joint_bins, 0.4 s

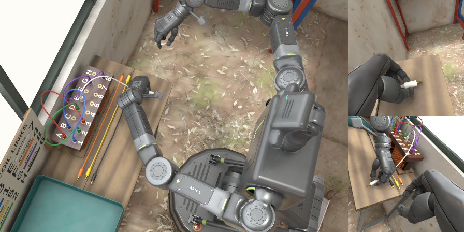R joints 63 72 -59 90 115 -59 -35, 491 -341 157, -4 25 -97, 71 68 14, 9, tips 15 30 124, 16 65 125, 6 44 74, -10 41 66, -21 39 59. L joints 71 -7 -82 44 100 -52 -28, 496 -188 17, -28 -13 -95, -33 94 -3, 3, tips 15 -34 125, 16 -60 126, 6 -44 75, -10 -40 66, -21 -39 60. Torso joints 257. Base. Camera 341 439 1509, 1 -35 -94, -94 -32 10

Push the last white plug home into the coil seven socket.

128 128 128 128 128 128 128 25 128 128 128 128 128 128 128 128 128 128 128 128 128 128 128 128 128 128 128 128 128 128 1 129 120 125 130 136 125 127 128 126 129 128 126 128 128 126 128 128 128 128
